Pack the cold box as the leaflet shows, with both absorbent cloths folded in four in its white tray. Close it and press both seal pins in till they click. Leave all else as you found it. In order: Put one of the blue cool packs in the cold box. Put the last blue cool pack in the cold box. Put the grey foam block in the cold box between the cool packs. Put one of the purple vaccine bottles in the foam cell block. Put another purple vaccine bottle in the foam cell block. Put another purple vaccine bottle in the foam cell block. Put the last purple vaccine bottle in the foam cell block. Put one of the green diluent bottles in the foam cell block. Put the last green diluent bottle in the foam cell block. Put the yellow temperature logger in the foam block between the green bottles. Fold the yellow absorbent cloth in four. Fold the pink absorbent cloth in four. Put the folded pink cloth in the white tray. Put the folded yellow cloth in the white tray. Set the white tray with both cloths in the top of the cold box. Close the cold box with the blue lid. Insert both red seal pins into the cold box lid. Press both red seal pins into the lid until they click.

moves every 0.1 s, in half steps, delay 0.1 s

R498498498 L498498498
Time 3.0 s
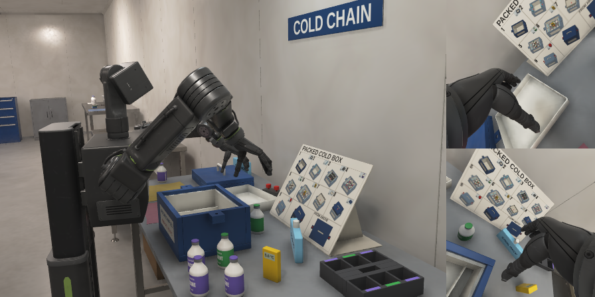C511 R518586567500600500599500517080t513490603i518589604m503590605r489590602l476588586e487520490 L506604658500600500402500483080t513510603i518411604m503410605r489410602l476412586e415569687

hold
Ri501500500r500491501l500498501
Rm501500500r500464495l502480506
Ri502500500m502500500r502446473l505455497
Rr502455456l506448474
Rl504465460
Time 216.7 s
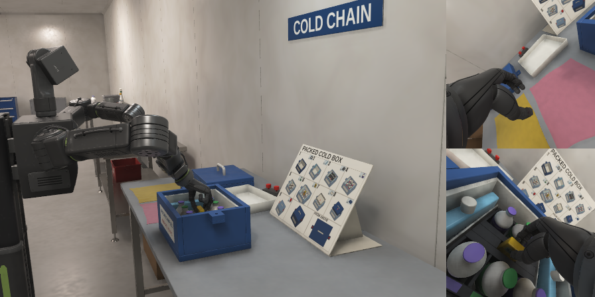C511 R476621591500600500594500534014t513524605i520551605m506550605r491536547l482535543e451546513 L430592684500600500406500465039t512486605i520435605m505434605r492466555l482467550e341544713

Rt500498500i500502500m501502500
Rt500498500i500503500m500502500
Rt500496500i500504500m500504500
Ri500503500
Rt500498500m500503500
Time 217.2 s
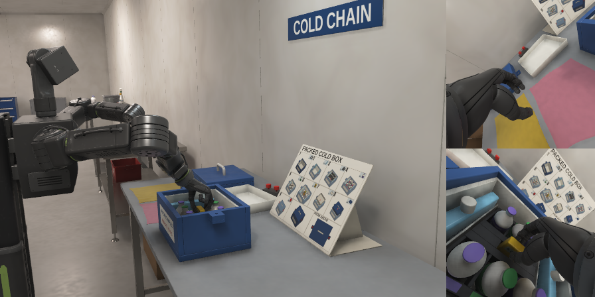C511 R476621590500600500594500534023t513520605i520556605m506555605r491536547l482535543e451546513 L430592684500600500406500465039t512486605i520435605m505434605r492466555l482467550e341544713

Rt500500499i500501500m500503500r500499504l500500502
Rt499501500m499502500r500499503l500498504
Ri500501500r500499506l501497504
Rt499501500l501498504
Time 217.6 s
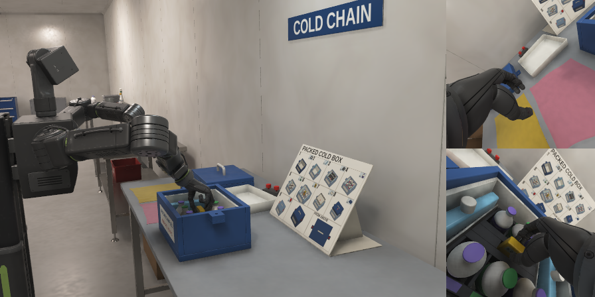C511 R476621590500600500594500534024t513520605i520557605m506557605r491535550l482534546e451546513 L430592684500600500406500465039t512486605i520435605m505434605r492466555l482467550e341544713

Rr500499504l500500502
Rl500500502
hold
Rr500500501
R498496500
R498490500
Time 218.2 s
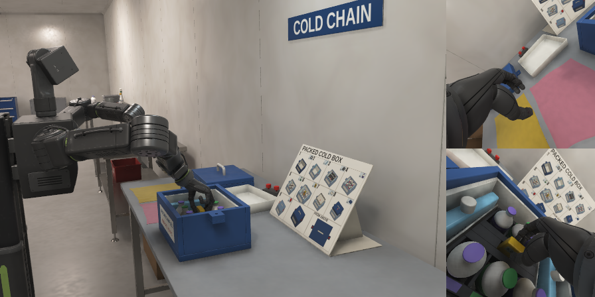C511 R476621590500600500594500534024t512521605i520557605m505558605r491534555l482533549e451546513 L430592684500600500406500465039t512486605i520435605m505434605r492466555l482467550e341544713

R498480500l500500501
R498470498
R498462498t500495500i500506500m500506500
R498454498t500490500i500511500m500511500
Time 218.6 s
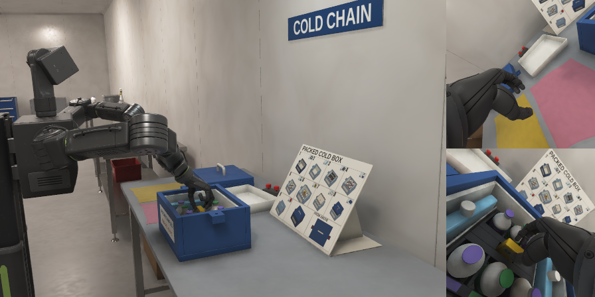C511 R476618591500600500594500534024t512521605i520557605m505558605r491534555l482533550e451545512 L430592684500600500406500465039t512486605i520435605m505434605r492466555l482467550e341544713

R498444500
R496434499e489462494
R488432500
R473432503
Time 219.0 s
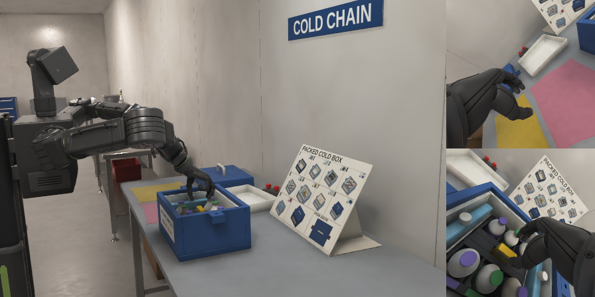C511 R475609591500600500594500534044t512511605i520568605m505568605r491534555l482533550e449541510 L430592684500600500406500465039t512486605i520435605m505434605r492466555l482467550e341544713

R458438504
R448444506500498500500
R446454506
R452464505
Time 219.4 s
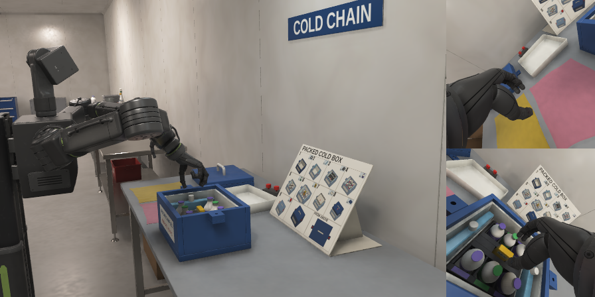C511 R469598592500600500594500534045t512511605i520568605m505569605r491534555l482533550e447535509 L430592684500600500406500465039t512486605i520435605m505434605r492466555l482467550e341544713

R465476504
hold
R492494500
hold
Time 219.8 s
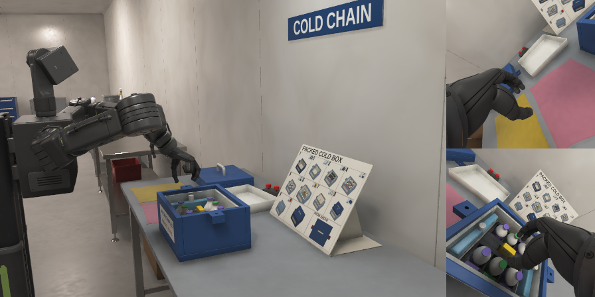C511 R464595592500600500594500535045t512511605i520568605m505569605r491534555l482533550e446532510 L430592684500600500406500465039t512486605i520435605m505434605r492466555l482467550e341544713

hold
hold
B500502500
B500509500
B500519500
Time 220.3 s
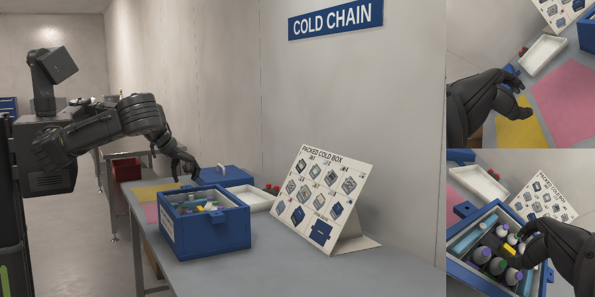C511 R464595593500600500594500535045t512511605i520568605m505569605r491534555l482533550e446532510 L430592684500600500406500465039t512486605i520435605m505434605r492466555l482467550e341544713

B500529500
B500538501
B500546501
B500552500
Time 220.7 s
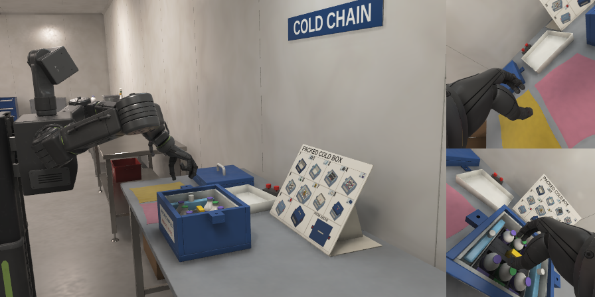C511 R460595603500600501594500535045t512511605i520568605m505569605r491534555l482533550e442532521 L426592694500600500406500465039t512486605i520435605m505434605r492466555l482467550e337544723

B500557500
B500561500
B500564501
B500565501
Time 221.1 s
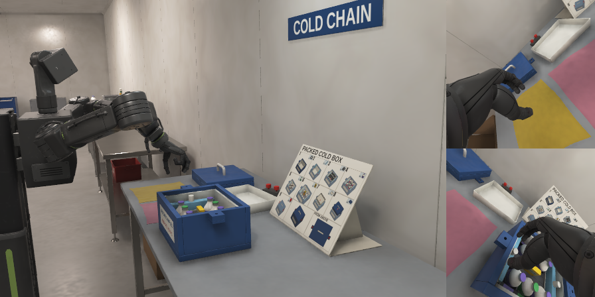C511 R451595626500600500594500535045t512511605i520568605m505569605r491534555l482533550e434532544 L417592717500600500406500465039t512486605i520435605m505434605r492466555l482467550e328543746

B500563501
B500560500
B500556500
B500551500
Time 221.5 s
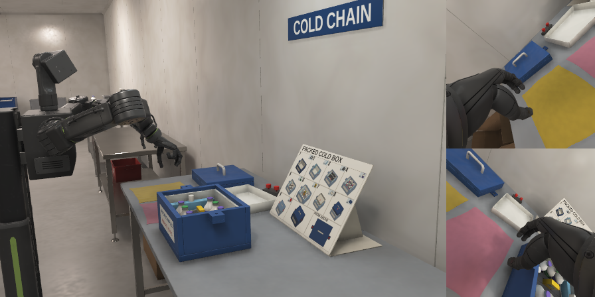C511 R442594652500600500594500535045t512511605i520568605m505569605r491534555l482533550e425532569 L407592744500600500407500465039t512486605i520435605m505434605r492466555l482467550e319544771

B500544500
B500536500
B500526501
B500517501
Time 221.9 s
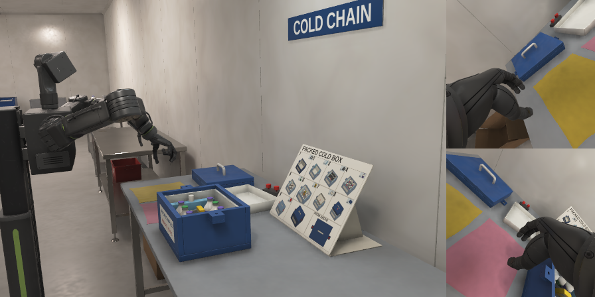C511 R435594671500600500594500535045t512511605i520568605m505569605r491534555l482533550e418532587 L400592762500600500407500465039t512486605i520435605m505434605r492466555l482467550e312543790

hold
hold
hold
R497510507t500499500 L501510496t500504500i500497500m500497500 B500500500
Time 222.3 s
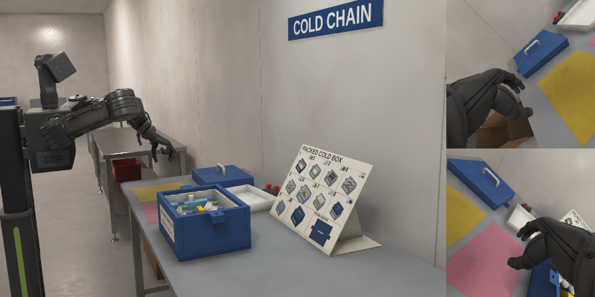C511 R433595674500600500594500535045t512511605i520568605m505569605r491534555l482533550e416532591 L399592765500600500407500464039t512486605i520435605m505434605r492466555l482467550e310543794

R493524525 L500526500
R490542541500498500500 L504546499
R490558553 L509562498500498500500
R489568559500498500500 L512570492
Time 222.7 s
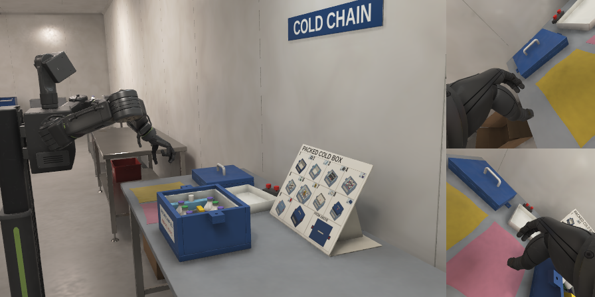C511 R433598677500600500594500535045t512510605i520568605m505569605r491534555l482533550e418533596 L399595765500600500407500464045t512490605i520432605m505432605r492466555l482467550e311544794

R489572561e529534585 L512574492
R488572563500498500500e523536584 L510576492500498498500e532526504
R488572563e519538583 L508576491
R488570565502496498500 L510576492
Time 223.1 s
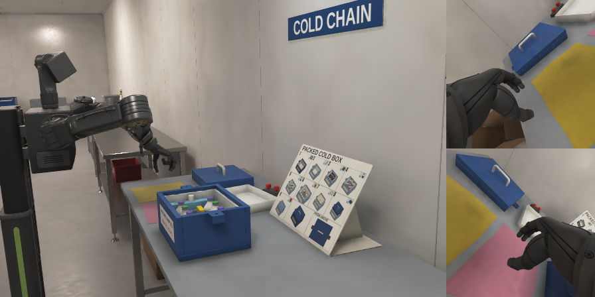C511 R431610688500600499593501536045t512510605i520568605m505569605r491534555l482533550e423538609 L402608765499600500407499463046t512490605i520432605m505432605r492466555l482467550e316547794

R488572565 L512574492500498500500
R488572563 L512576492500498500500
R488572563502498500500 L510576492
R488572563e498554575 L510576492500498498500e533540496
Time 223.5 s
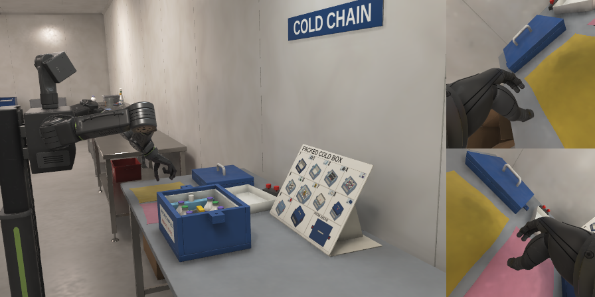C511 R430622699500600500593500538045t512510605i520568605m505569605r491534555l482533550e425546622 L404621764499600500408499462046t512490605i520432605m505432605r492466555l482467550e322551794

R489570561500498500500e495550570 L510572492
R490558551500498498500e492546562 L508562491
R491544539e493536548 L505548493
R494528523502498498500 L503528494
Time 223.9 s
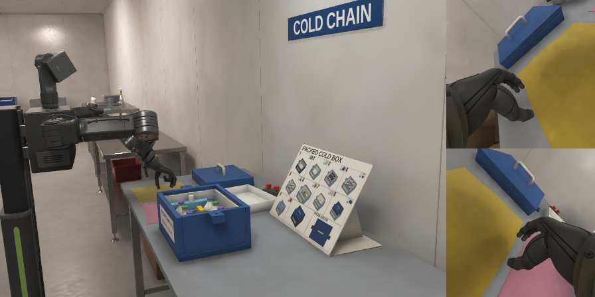C511 R428633709499600499592501539045t512510605i520568605m505569605r491534555l482533550e425555634 L406633763500600500408500461046t512490605i520432605m505432605r492466555l482467550e328557793

L501512496
hold
hold
hold
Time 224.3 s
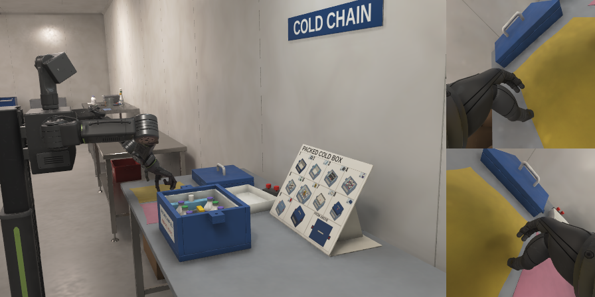C511 R427637712500600500592500539045t512510605i520568605m505569605r491534555l482533550e424558638 L406637762500600500408500461046t512490605i520432605m505432605r492466555l482467550e329559793

R500502498 L500502498
R500508498 L502506498
R502514498500502500500 L505514497
R502520498 L505520497
R502524500 L507524497
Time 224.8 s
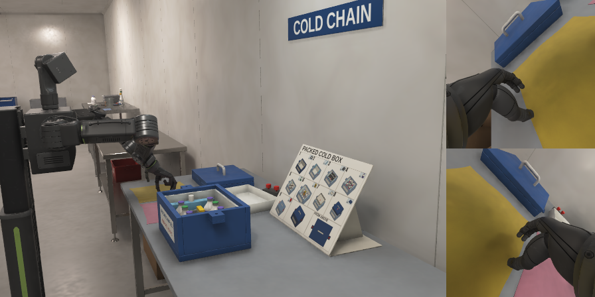C511 R428638712500600500592500539045t512510605i520568605m505569605r491534555l482533550e424559638 L407638762500600500408500461046t512490605i520432605m505432605r492466555l482467550e330560793

R502524500 L507524497
R502520500500502500500 L505520497
R500516498 L503516496
R500512498 L500510498
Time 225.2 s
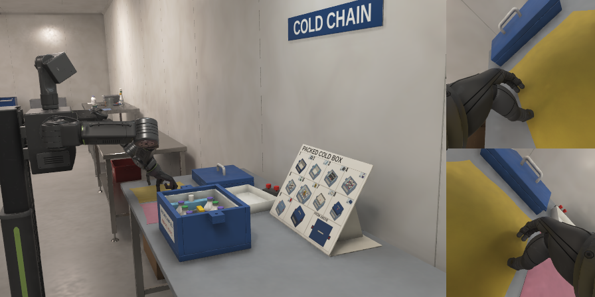C511 R428642713500600500592500538045t512510605i520568605m505569605r491534555l482533550e424562639 L408642762500600500408500461046t512490605i520432605m505432605r492466555l482467550e332562792

R498510498 L498508498
L498506498
R498504498 L498504498
R498502498
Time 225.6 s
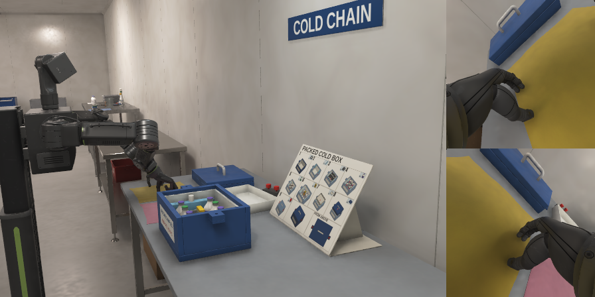C511 R428644713500600500593500538045t512510605i520568605m505569605r491534555l482533550e423563639 L408644762500600500408500461046t512490605i520432605m505432605r492466555l482467550e333563792

hold
Lt501500500
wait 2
Rt501505500i500498500m500498500 Lt501495500i499503500m500502500
Rt501517498i499492500m500492499r500500498l501500498 Lt501483498i499508500m500508499r500500498l501500498
Rt502528494i499486498m500487497 Lt502472494i499514498m500513497
Rt502527492i499485497m500486496r500500497 Lt502472492i499514497m499514496r500500497
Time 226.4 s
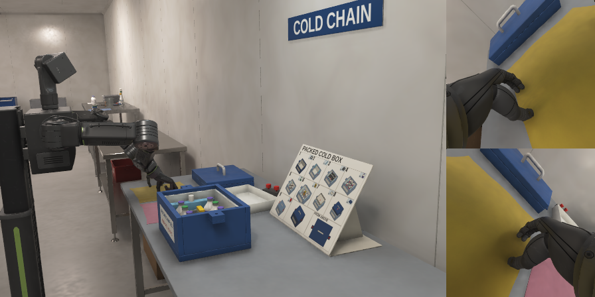C511 R428644713500600500593500538039t513514604i520566605m505567605r491534555l482533550e423563639 L408644762500600500408500461039t513486605i520434605m505433605r492466555l482467550e333563792

Rt501516495i499488498m500489498l501500498 L500500498t501483495i499512498m499511498l501500498
Rt500502500i500495500m500495500r500500498 Lt500498500i500505500m500505500r500500498
Rt499495503i500499501m500499502 Lt499504503i500501501m500501502l500500499
Rt499489504i501505501m500504502r500500501l500500501 L498498498t499511504i501496501m501496502r500500501l500500501
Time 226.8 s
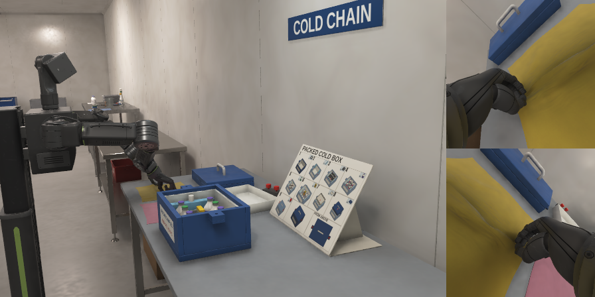C511 R428645713500600500593500538000t514539599i519551603m505552602r491534552l483533547e423563639 L408645762500600500408500461001t514462599i519448603m505448602r492466552l483467547e333563792

Rt499484504i501508501m500508502r500500503 Lt499516504i501492501m500492502r500500503
Rt499484504i501509502m500508502r500501503 Lt499517504i501491502m500492502r500499503
Rt499486502r500500502l500500502 Lt499512502i500492501r500500502l500500502
Rt500493501i500505501m500504501 Lt500507501i500494501m500496501
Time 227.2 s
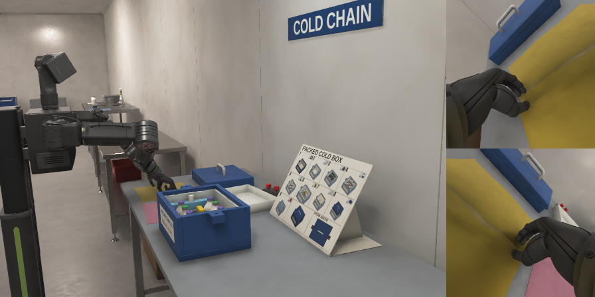C511 R428645713500600500593500538021t513524603i520557605m505558604r492534554l482533548e423563639 L408644762500600500408500461021t513476604i520443605m505442604r492466554l483467548e333563792

Rt500496500r500500501 Lt500505500
Rt500499500
Rt500506500i500498500m500499500 Lt500499500i500499500m501500500
Rt501517497i499492498m500493498r500500498l500500499 Lt501488498i500504499m500505499r500500499l500500499
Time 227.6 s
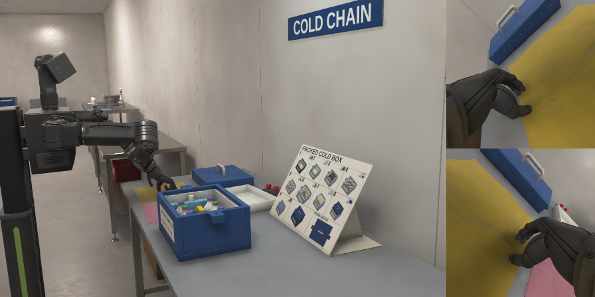C511 R428644713500600500593500538031t513517604i520561605m505561605r492534555l482533550e423563639 L408644762500600500408500461030t513482604i520439605m505439605r492467555l482467550e333563792

Rt502526492i499487497m500488496l501500498 Lt502478494i499510498m500510497r500500498l500500498
Rt503526490i499486496m499487495r500500497 Lt503471489i499514496m499513495r500500497
Rt502519492i499489497m499490497l501500498 Lt502478491i499512497m499511496l501500498
Rt501507497r500500498l500500498 Li499509498m500507498r500500498l501500498
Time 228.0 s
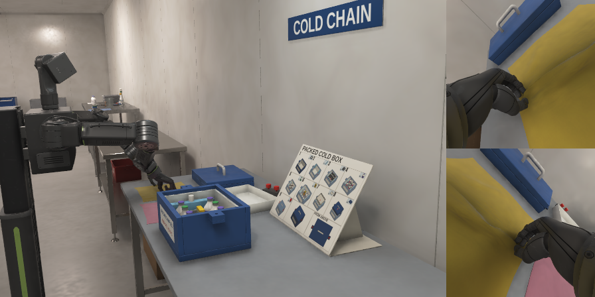C511 R428645713500600500593500538000t514540598i519550603m505551602r492534554l483533548e423563639 L408645762500600500408500461003t514463600i519447603m505448602r492467554l482467548e333563792

Rt501507498i499492498m500495500r500500498l500500498 Lt501492497m500505499r500500498
Rt501504499r500500498l500500498 Lt501492497i499510497r500500498l500500498
Rt501508497i499492498m500495499r500500498 Lt502491497i499511497m500505499r500500498l500500498
Ri499491497m500495498r500500498l500501498 Lt502490496i499512496m500505499r500500498
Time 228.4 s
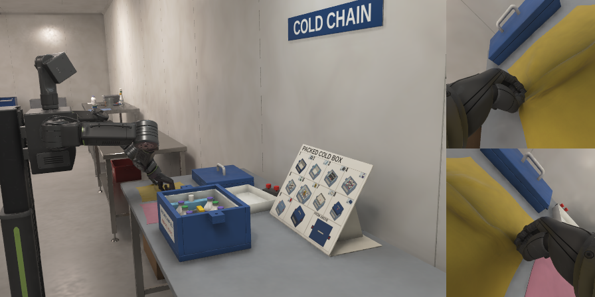C511 R428645713500600500593500538000t514544598i519547603m505546602r492534551l482533546e423563639 L408645762500600500408500461000t514456597i519448604m505454601r492467551l483467546e333563792

Rt502510496i498490497m500494498r500500498 Lm500506498r500500498l500499498
Rt502511494i498489496m500493497r500501498 Lt502489495i498512496m500507498
Rl500501499 Lt502489494r499499499
Rt502512493i498488495m500492496r500501499 Li497512496l500499499
Rm500493497r500501499l500501499 Lt502488493i497512495m499507497
